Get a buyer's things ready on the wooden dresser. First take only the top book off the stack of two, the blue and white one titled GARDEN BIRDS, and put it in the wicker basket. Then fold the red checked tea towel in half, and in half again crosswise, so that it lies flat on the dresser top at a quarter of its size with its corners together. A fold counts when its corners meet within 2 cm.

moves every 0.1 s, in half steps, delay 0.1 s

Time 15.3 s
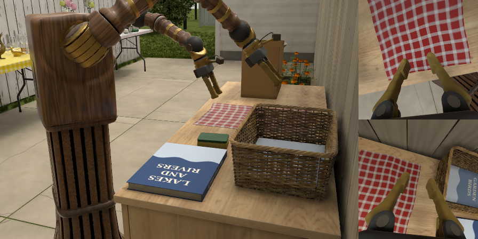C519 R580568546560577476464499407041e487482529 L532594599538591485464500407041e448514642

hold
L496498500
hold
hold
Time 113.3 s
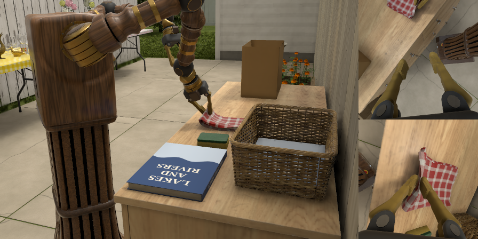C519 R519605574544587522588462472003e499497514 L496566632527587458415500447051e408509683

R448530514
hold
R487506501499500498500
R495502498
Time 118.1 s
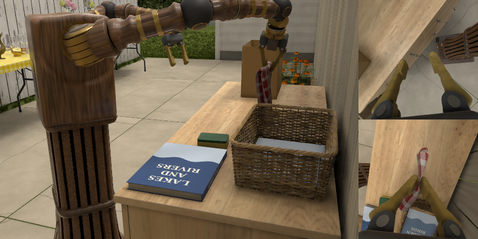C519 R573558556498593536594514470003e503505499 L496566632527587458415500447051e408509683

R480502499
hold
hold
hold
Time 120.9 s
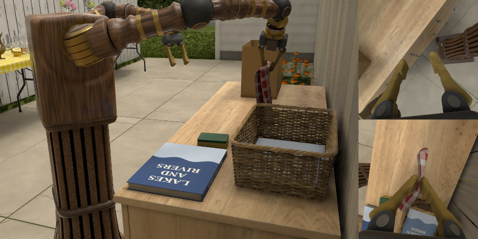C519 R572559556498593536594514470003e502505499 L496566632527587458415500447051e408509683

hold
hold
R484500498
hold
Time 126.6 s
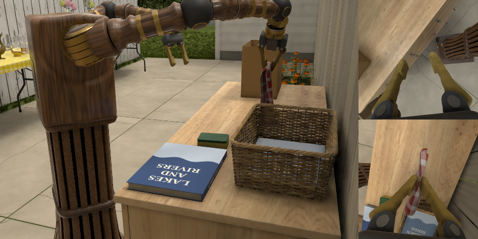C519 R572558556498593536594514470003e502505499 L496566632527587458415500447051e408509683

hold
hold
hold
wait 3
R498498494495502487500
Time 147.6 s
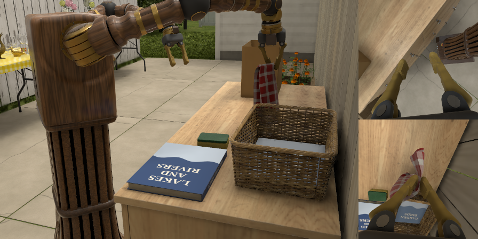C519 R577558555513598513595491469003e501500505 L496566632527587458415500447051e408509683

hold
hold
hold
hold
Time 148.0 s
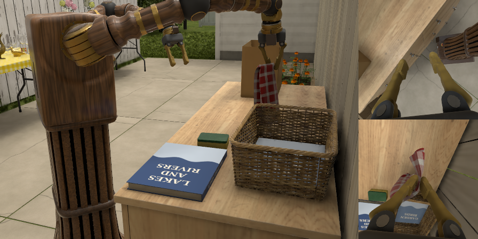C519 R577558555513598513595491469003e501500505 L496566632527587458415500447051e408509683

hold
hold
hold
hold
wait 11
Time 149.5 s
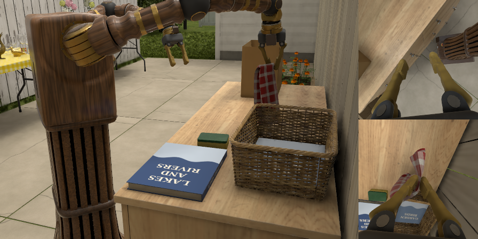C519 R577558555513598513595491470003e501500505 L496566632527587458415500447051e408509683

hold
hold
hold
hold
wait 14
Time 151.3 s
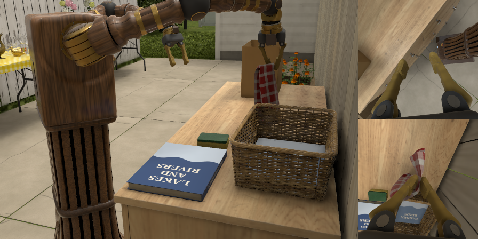C519 R577558555513598513595491470003e501500505 L496566632527587458415500447051e408509683

hold
hold
hold
hold
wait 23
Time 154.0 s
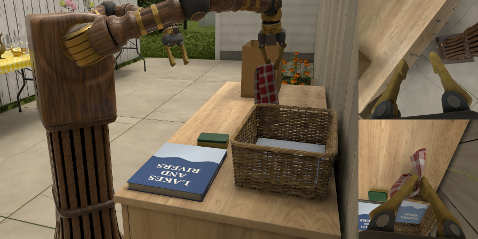C519 R577558555513598513595491470003e501500505 L496566632527587458415500447051e408509683

R477500496511500506500
R469498497521500511500
R460496496529500514500
R456496498533500517500
R453496501531500520500
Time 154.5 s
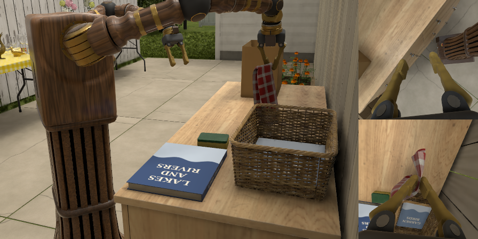C519 R573558555508597525595500469003e501500498 L496566632527587458415500447051e408509683

R451496502529500523500
R449498501524500527500
R447498502517500532500
R445498502511500534500
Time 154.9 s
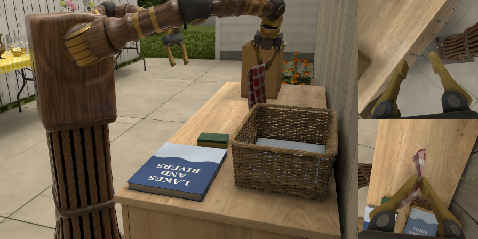C519 R567557556496592540594517470003e501503491 L496566632527587458415500447051e408509683

R445498502506498536500
R449500501498496533500
R451502500490492530500
R455506501481488523500
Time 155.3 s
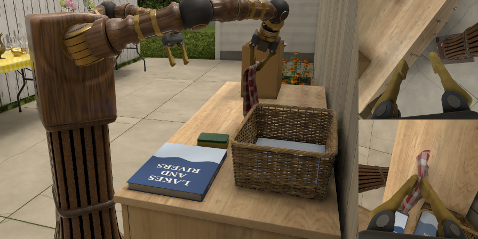C519 R560557557478588543589536472003e502506495 L496566632527587458415500447051e408509683

R461506500474486515500
R467506498472484511500
R480498488476492505500
R475500491483492505500
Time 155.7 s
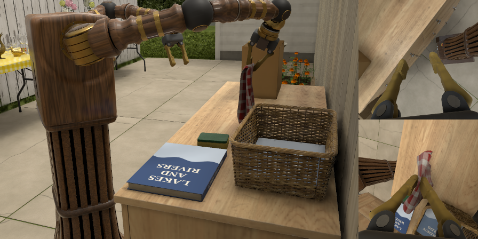C519 R557557557468590530587540472003e503507506 L496566632527587458415500447051e408509683

R468504495489492504500
hold
hold
R474504495
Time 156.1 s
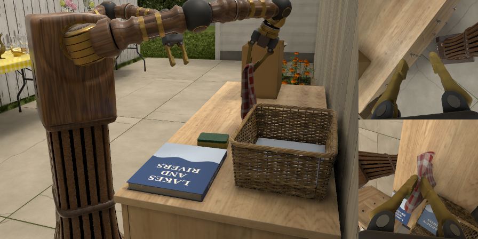C519 R556558557465591523587540473003e503508510 L496566632527587458415500447051e408509683

hold
R476502492
hold
hold
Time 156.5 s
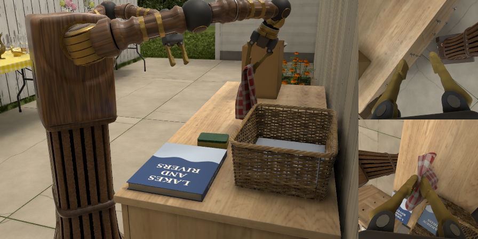C519 R556558557465591523587541473003e503508510 L496566632527587458415500447051e408509683

hold
hold
hold
hold
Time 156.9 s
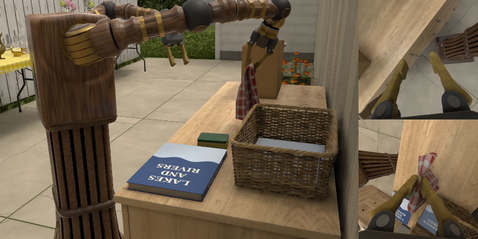C519 R556558557465591523587540473003e503508510 L496566632527587458415500447051e408509683

hold
hold
hold
hold
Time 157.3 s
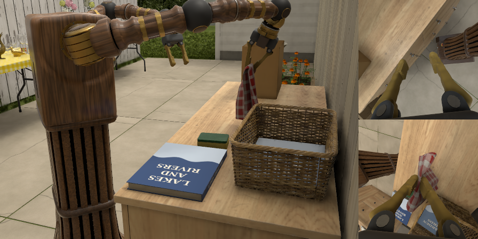C519 R556558557465591523587541473003e503508510 L496566632527587458415500447051e408509683

hold
hold
hold
hold
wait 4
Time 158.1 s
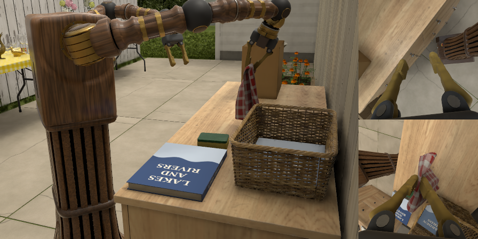C519 R556558557465591523587541473003e503508510 L496566632527587458415500447051e408509683

hold
hold
hold
hold
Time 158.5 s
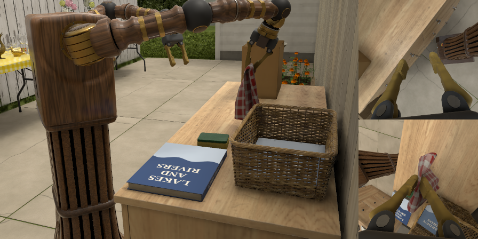C519 R556558557465591523587541473003e503508510 L496566632527587458415500447051e408509683

hold
hold
hold
hold
hold
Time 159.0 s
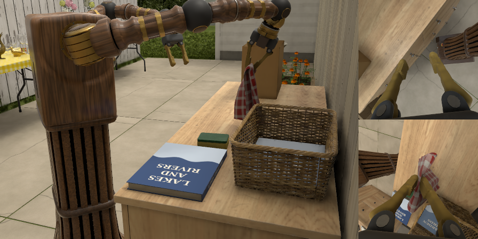C519 R556558557465591523587541473003e503508510 L496566632527587458415500447051e408509683

hold
hold
hold
hold
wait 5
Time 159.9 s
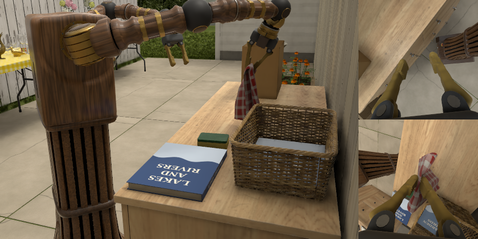C519 R556558557465591523587541473003e503508510 L496566632527587458415500447051e408509683

hold
hold
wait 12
R478502494
hold
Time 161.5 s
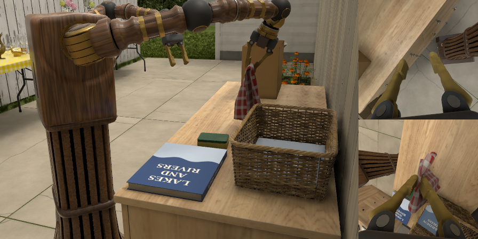C519 R556558557465591523587541473003e503508510 L496566632527587458415500447051e408509683

hold
hold
hold
hold
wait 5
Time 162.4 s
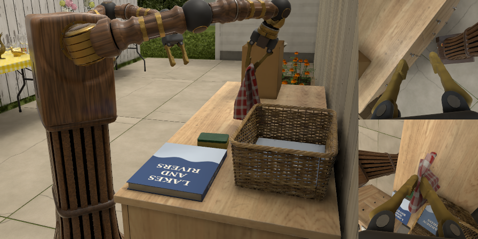C519 R556558557465591523587541473003e503508510 L496566632527587458415500447051e408509683

hold
hold
hold
hold
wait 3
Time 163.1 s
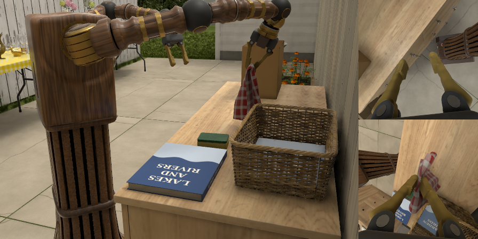C519 R556558557465591523587541473003e503508510 L496566632527587458415500447051e408509683

hold
hold
hold
hold
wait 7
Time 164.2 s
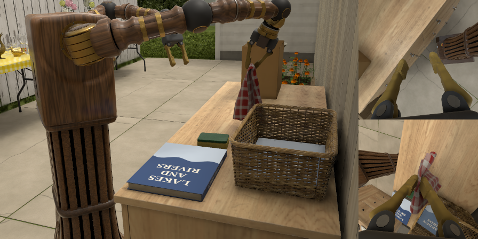C519 R556558557465591523587541473003e503508510 L496566632527587458415500447051e408509683

hold
hold
hold
hold
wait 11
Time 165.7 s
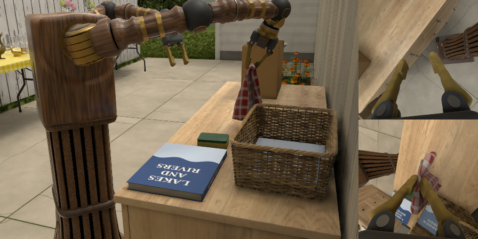C519 R556558557465591523587541473003e503508510 L496566632527587458415500447051e408509683

hold
hold
hold
hold
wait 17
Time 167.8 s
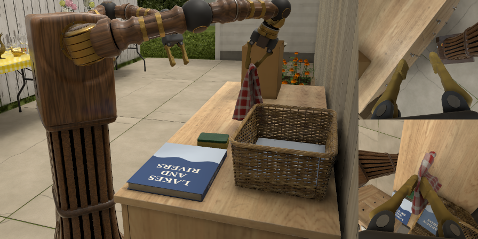C519 R556558557465591523587541473003e503508510 L496566632527587458415500447051e408509683

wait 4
R480508499494496491500
R503504492492500480500
R516504492489500472500
R525500488488502468500
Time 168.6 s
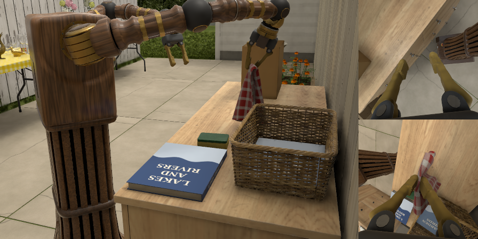C519 R558558557470593520590535473003e503507510 L496566632527587458415500447051e408509683

R524502490488500468500
R527502492488500468500
R527502492488500468500
R525502492488500470500
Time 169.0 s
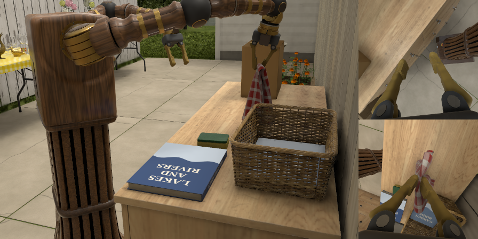C519 R565558556486598514594517470003e502504510 L496566632527587458415500447051e408509683

R514502492491500478500
R500502494
hold
hold
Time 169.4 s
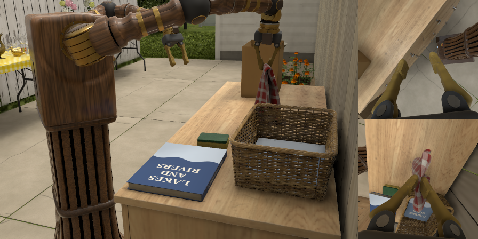C519 R570558556498599510595505469003e502502510 L496566632527587458415500447051e408509683

hold
hold
hold
hold
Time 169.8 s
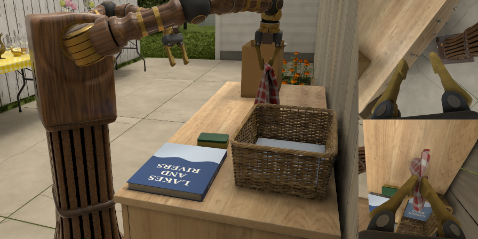C519 R570558556498599510595505469003e501502510 L496566632527587458415500447051e408509683

hold
hold
hold
hold
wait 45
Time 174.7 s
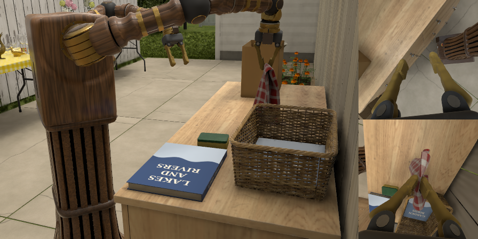C519 R570558556498599510595505469003e501502510 L496566632527587458415500447051e408509683

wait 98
R469500504501500497500
R455496511506500493500
R437494521508500493500
R419494528512500493500
R404494536514500492500
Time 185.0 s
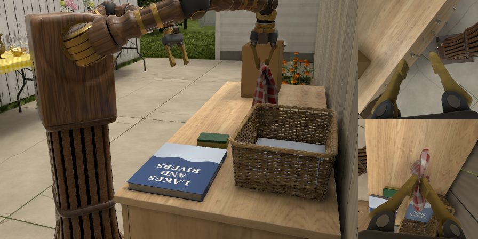C519 R564558558502599513595502469003e499496501 L496566632527587458415500447051e408509683

R395492539514500492500
R390494542514500492500
R387496540511500496500
R387500540509500496500
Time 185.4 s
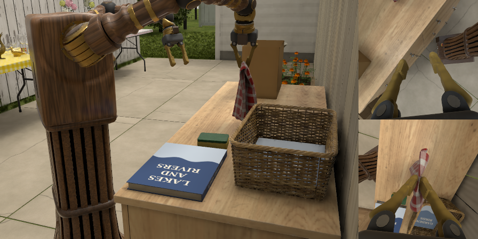C519 R548557565507598520595500469003e495489491 L496566632526587458415500447051e408509683

R387500540507500497500
R388500538507500497500
R388500538508500499500
R388502538508500499500
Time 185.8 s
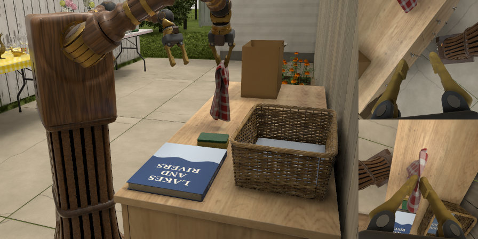C519 R530558572509596525595499469003e491484489 L496566632526587458415500447051e408509683

R387502540508500499500
R387502540507498497500
R387500540507498497500
R388502538
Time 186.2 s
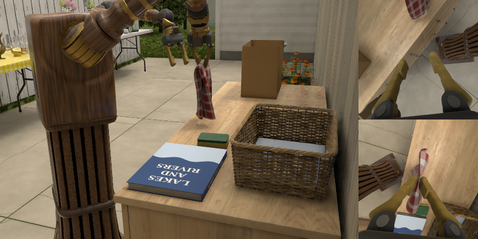C519 R512558579510595529595499469003e488478492 L496566632526587458415500447051e408509683

R395510535506500498500
R403520532506500498500
R420534525
R435544519
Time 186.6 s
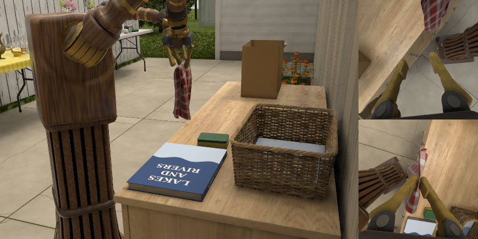C519 R496560585512594532595499469003e483472500 L496566632526587458415500447051e408509683

R449554514
R461554511
R472540507
hold
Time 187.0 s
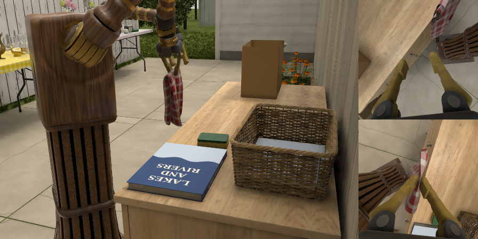C519 R489569588512594532595499469003e482470509 L496566632527587458415500447051e408509683

hold
hold
hold
hold
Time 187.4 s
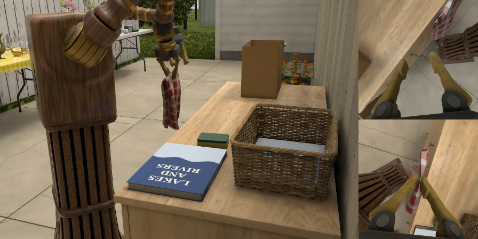C519 R488571588511594532595499469003e482470510 L496566632527587458415500447051e408509683

hold
hold
hold
hold
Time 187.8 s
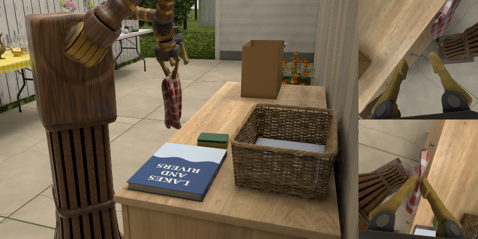C519 R488571588511594532595499469003e482470510 L496566632527587458415500447051e408509683

hold
hold
hold
hold
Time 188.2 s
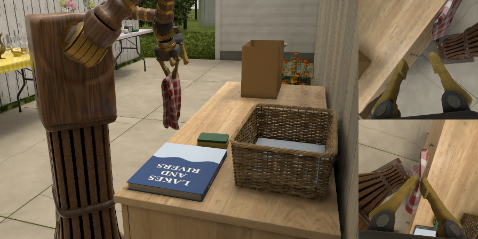C519 R488571588511594532595499469003e482470510 L496566632527587458415500447051e408509683

hold
hold
hold
hold
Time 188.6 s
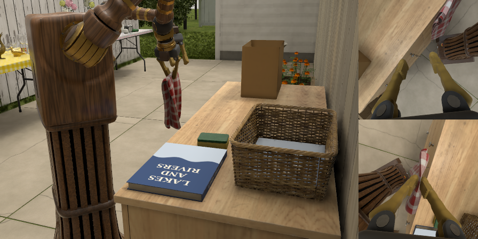C519 R488571588511594532595499469003e482470510 L496566632527587458415500447051e408509683

hold
hold
hold
hold
